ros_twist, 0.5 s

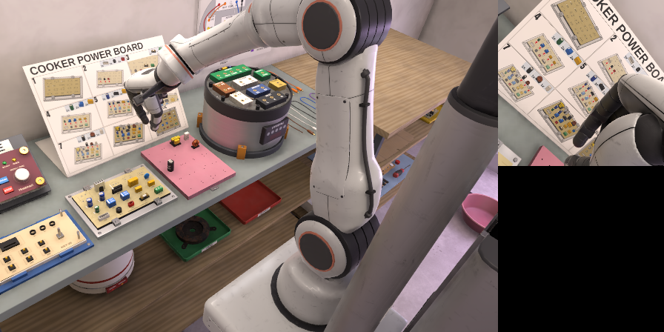R 672 -19 136, 6 -18 -98, 100 8 5, 3, tips 21 49 177, 22 84 178, 9 62 105, -14 57 93, -31 55 85. Base. Camera -111 488 780, 49 -60 -64, -69 -71 15

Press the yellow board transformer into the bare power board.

twist: {linear: {x: 0.025, y: -0.115, z: 0.000}, angular: {x: 0.13, y: 0.03, z: 0.08}}
gripper: {position: 0.003}
thumb: {thumb_x: 0.000, thumb_y: 0.000, thumb_z: 0.000}
index: {index_x: 0.000, index_y: 0.000, index_z: 0.000}
middle: {middle_x: 0.000, middle_y: 0.000, middle_z: 0.000}
ring: {ring_x: 0.000, ring_y: 0.000, ring_z: 0.000}
little: {little_x: 0.000, little_y: 0.000, little_z: 0.000}
cmd_vel: {linear: {x: 0.000, y: 0.000}, angular: {z: 0.000}}
